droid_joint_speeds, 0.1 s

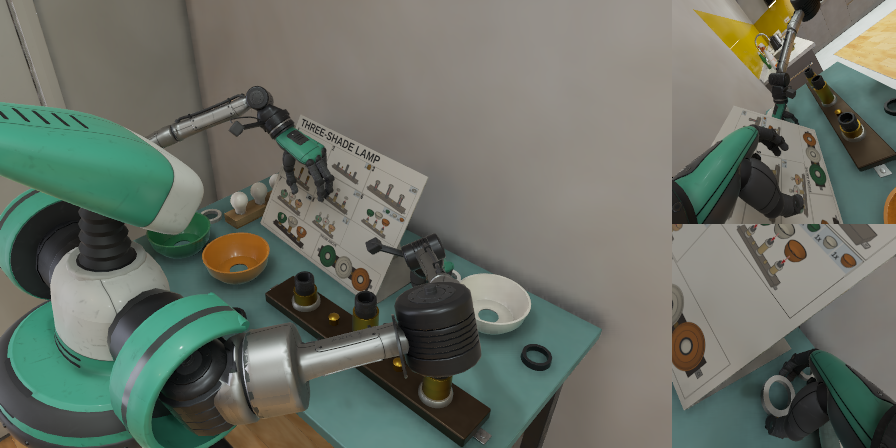R joints 114 40 -123 91 79 -35 37, 614 -143 14, 0 0 -100, 92 39 0, 58, tips 15 10 124, 23 83 125, 6 84 125, -10 40 66, -22 39 60. L joints 92 49 -66 88 115 -74 -43, 539 129 195, 3 -14 -99, -17 97 -15, 65, tips 15 -7 124, 24 -86 125, 6 -86 125, -10 -40 66, -22 -39 59. Torso joints 225. Base. Camera -140 -652 823, 57 59 -57, 71 -70 -1

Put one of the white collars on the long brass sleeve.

[0.00, 0.00, 0.00, 0.00, 0.00, 0.00, 0.00, 0.47, 0.000, 0.000, 0.000, 0.000, 0.017, 0.000, 0.000, -0.029, 0.000, 0.000, 0.000, 0.000, 0.000, 0.000, 0.000, 0.00, 0.00, 0.00, 0.00, 0.00, 0.00, 0.00, 0.33, 0.000, 0.000, 0.000, 0.000, 0.000, 0.000, 0.000, 0.000, 0.000, 0.000, 0.000, 0.000, 0.000, 0.000, 0.000, 0.000, 0.000, 0.000, 0.00]
